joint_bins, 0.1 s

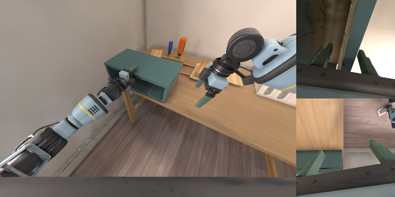R joints 117 51 -75 109 94 -92 -15, 499 -219 175, 5 17 -98, -96 29 0, 109. L joints 75 24 -52 82 -8 -13 -36, 732 74 129, 86 -51 -1, 1 -1 100, 60. Torso joints 355. Base. Head 0 50. Camera 209 0 491, 64 0 -77, 0 -100 0

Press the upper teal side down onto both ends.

128 128 128 128 128 128 128 253 127 129 128 131 128 127 128 139 128 128 128 128 128 128
